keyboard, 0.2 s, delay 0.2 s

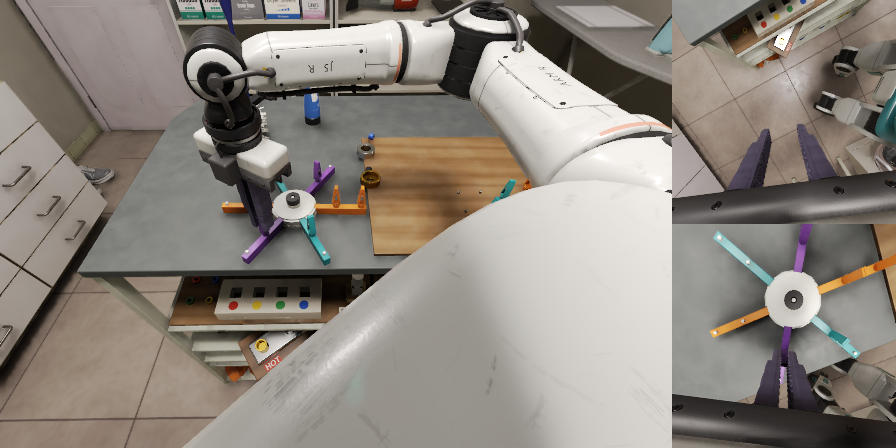R -130 396 339, 0 100 1, 86 1 -52, 10. L -328 276 17, 0 100 0, 95 0 -33, 40. Base. Head -42 50. Camera 454, 0 77 64, 100 0 0

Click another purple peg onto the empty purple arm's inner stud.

R> r1 z14
